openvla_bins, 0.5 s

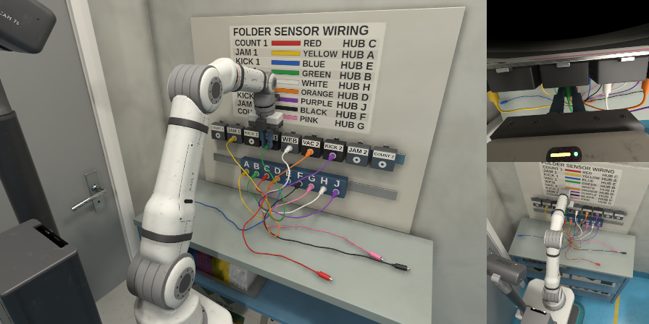R 85 -63 1088, 9 84 53, 87 19 -46, 13. Base. Camera 671, -3 -90 -43

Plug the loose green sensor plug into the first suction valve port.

131 125 133 128 128 128 1 128 128 128
